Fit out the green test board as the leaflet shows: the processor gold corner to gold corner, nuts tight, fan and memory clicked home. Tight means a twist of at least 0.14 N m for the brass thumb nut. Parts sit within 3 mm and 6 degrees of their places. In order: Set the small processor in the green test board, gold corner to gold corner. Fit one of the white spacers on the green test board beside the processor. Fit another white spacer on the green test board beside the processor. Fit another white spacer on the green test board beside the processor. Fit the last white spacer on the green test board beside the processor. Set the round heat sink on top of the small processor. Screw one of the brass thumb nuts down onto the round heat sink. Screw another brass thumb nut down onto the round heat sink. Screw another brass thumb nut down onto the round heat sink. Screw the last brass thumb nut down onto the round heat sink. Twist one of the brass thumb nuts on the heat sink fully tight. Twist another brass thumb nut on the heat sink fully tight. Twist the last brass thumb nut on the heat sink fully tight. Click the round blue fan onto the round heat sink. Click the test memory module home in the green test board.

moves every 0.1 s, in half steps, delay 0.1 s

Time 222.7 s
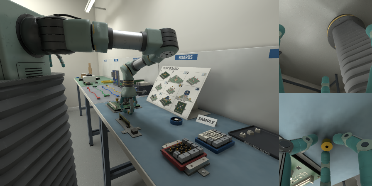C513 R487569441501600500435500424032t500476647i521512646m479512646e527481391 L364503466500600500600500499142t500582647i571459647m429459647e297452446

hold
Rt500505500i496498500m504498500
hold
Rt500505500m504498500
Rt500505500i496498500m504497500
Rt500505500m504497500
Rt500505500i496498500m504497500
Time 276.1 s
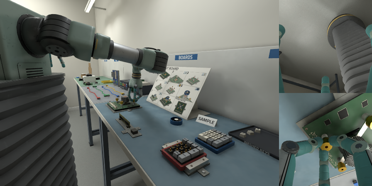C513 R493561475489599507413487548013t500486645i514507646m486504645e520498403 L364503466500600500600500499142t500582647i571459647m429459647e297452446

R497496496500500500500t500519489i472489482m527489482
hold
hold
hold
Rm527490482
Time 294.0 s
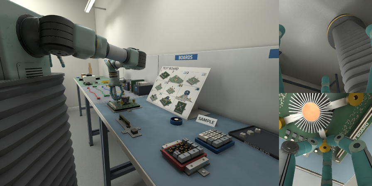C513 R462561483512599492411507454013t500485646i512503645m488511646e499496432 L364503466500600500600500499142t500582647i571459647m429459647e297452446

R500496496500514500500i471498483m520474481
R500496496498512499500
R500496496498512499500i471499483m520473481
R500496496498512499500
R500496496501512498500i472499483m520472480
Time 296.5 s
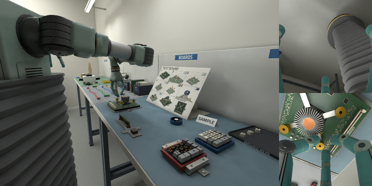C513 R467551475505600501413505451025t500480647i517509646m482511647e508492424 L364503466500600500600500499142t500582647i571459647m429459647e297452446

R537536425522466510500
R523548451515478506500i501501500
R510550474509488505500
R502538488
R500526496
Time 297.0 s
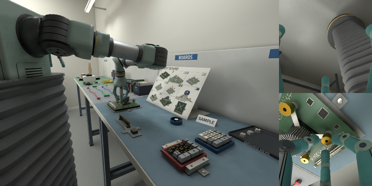C513 R473558464498599513423507437026t500479647i519510646m482510647e521494404 L364503466500600500600500499142t500582647i571459647m429459647e297452446

R499514497
hold
hold
hold
hold
Rt500505500i496498500m504498500
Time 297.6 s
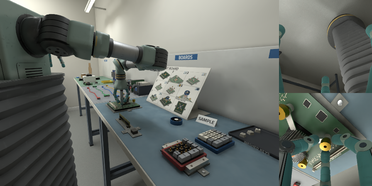C513 R473561464498599513423507437027t500479647i519511646m482510647e521496403 L364503466500600500600500499142t500582647i571459647m429459647e297452446

hold
Rt500505500i496498500m504498500
Rt500505500i496498500m505498500
Rt500501500i499500500m505497500
Rt500504498i494497497m505497497
Rt500513493i484491490m515491490
Rt500517491i480488487m519489486
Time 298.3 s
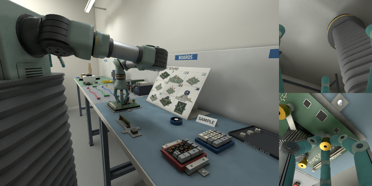C513 R473560464498599513423507437017t500484647i515509647m486508647e521496403 L364503466500600500600500499142t500582647i571459647m429459647e297452446

R497496496501506498500m519489488
R497498496501516498500t500515492i482489489
R497498496500528500500
R497498496500536500500
R498498495500538500500
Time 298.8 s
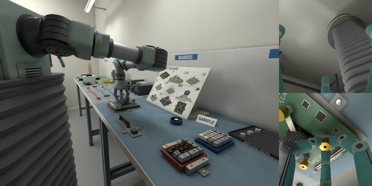C513 R473561464499599514419507442014t500485646i514507646m488508646e521496404 L364503466500600500600500499142t500582647i571459647m429459647e297452446

R498498495500536500500i481491489m517488489
R498498495500536500500t500517490i479490487m518485486
R499498493500534500500t500519489i476488485m520483484
R499498493500534500500t500521488i474488483m522481482
R498498492500534500500
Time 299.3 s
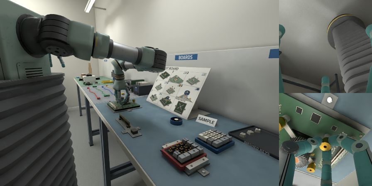C513 R473561464502599514408507462014t500485646i514506645m489510645e520497404 L364503466500600500600500499142t500582647i571459647m429459647e297452446

R498498492500530500500i474489483
R498498492498526499500m521480482
R498496492498520499500
R498496492498516499500i474490483m520479482
R499496493500512500500
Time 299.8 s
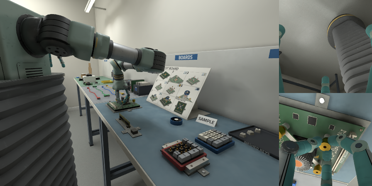C513 R473561464505599513402507480014t500485646i514505645m489510645e519498405 L364503466500600500600500499142t500582647i571459647m429459647e297452446

R499498493500512500500t500522487i474491483m520478482
R498498492500512500500
R498498492500512500500m519477482
R498496492498512499500
R498496492497512501500i474492484m519476482
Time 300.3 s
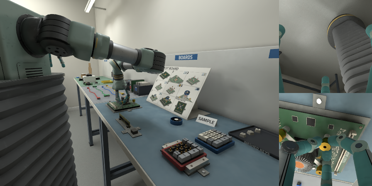C513 R473561464506599513401507487013t500485646i514506645m489510645e519499406 L364503466500600500600500499142t500582647i571459647m429459647e297452446

R498496492497512501500
R498496492499512502500
R497496496500498500500
hold
Rm519475482
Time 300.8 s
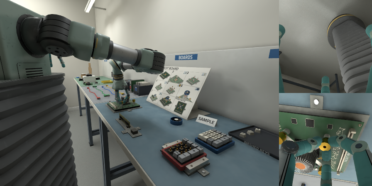C513 R473561464506599513400507493013t500485646i513506645m489509646e519499406 L364503466500600500600500499142t500582647i571459647m429459647e297452446

hold
hold
Rt500516491i482493490m515482487
R499496497t500505498i495498498m504494497
Rt500499500i501500500m499500500
Rt500498500i502501500m498501500
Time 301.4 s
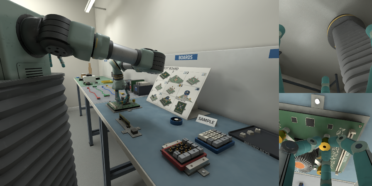C513 R473561464506599513401507490014t500484646i513507645m488509646e519499406 L364503466500600500600500499142t500582647i571459647m429459647e297452446

R499496497t500497500i502502500m497501500
Rt500497500i503502500m497501500
Ri502502500
Ri501501500
Ri501501501m498500500
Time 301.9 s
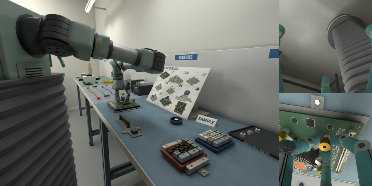C513 R473561464506599512401507490023t500479647i517509645m484511646e519499406 L364503466500600500600500499142t500582647i571459647m429459647e297452446

Rt500499500i502501501m498500500
R499496497m498500500
hold
Ri501501500
Rm499500500
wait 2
R500476496t500495500i505503500m496502500
R507456492t500486500i512507500m488507500
R522434480500502500500t500479500i518510501m482510501
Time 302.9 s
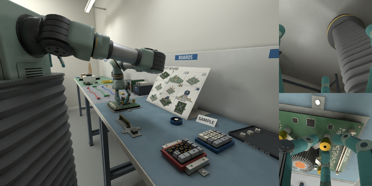C513 R473560464506599512401507490032t500476647i521512646m479512646e519499406 L364503466500600500600500499142t500582647i571459647m429459647e297452446

R544426465500506500500t500482499i516509500m484509500
R575434443497510501500t500490500
R601450426496514503500t500496500
R620470411495516504500
R629484404494518506500m499501500
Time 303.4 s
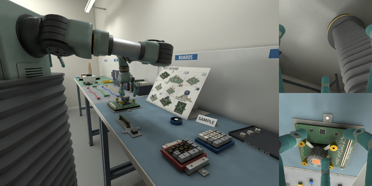C513 R485548456506599511400506495073t500455647i538522646m462522646e525491396 L364503466500600500600500499142t500582647i571459647m429459647e297452446

R631492404494518506500
R633494405494520503500
R633496405494518503500
R634496403494520503500
R635496401494518503500
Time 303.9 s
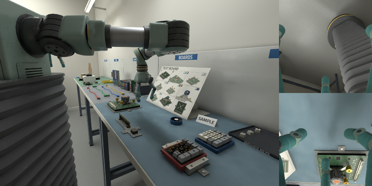C513 R510548438503600507400503507074t500455647i539522646m461522646e531479370 L364503466500600500600500499142t500582647i571459647m429459647e297452446

R635496401495520504500e492448407
R633498400495518502500e489458416
R630500405495518502500
R617512414495516502500
R598522426495516502500
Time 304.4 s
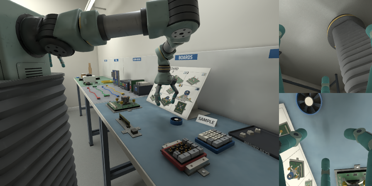C513 R536548420501600503402501519074t500455647i539522646m461522646e530469352 L364503466500600500600500499142t500582647i571459647m429459647e297452446

R571532446
R546538462497510501500
R526534478
R511528488
hold
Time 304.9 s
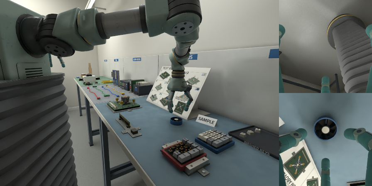C513 R548554411500600500403500526074t500455647i539522646m461522646e529467348 L364503466500600500600500499142t500582647i571459647m429459647e297452446

R499508497500502500500
hold
hold
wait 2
R498508495
R498520492
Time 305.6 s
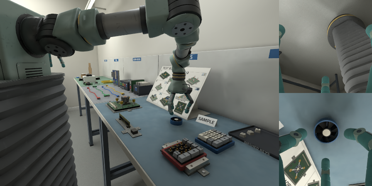C513 R548556411500600500404500527074t500455647i539522646m461522646e529468349 L364503466500600500600500499142t500582647i571459647m429459647e297452446

R499540490
R498554492498500499500
R498558495
R499550497
R499536497
